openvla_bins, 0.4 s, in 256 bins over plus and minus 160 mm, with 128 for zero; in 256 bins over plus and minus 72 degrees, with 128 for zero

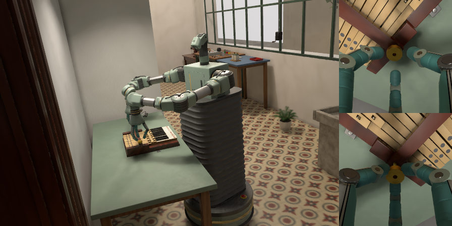R -250 80 1979, 12 94 31, -91 22 -34, 20, tips 0 -18 145, 16 9 145, -16 9 145. L -184 147 1728, 12 94 32, 99 -8 -13, 39, tips 0 28 147, 24 -14 147, -24 -14 147. Base. Camera 771, -12 -94 -31

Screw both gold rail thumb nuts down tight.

128 134 130 128 128 128 10 128 128 128 128 128 128 128 128 128 129 141 133 128 128 128 71 128 128 128 128 128 128 128 128 128 128 128 128
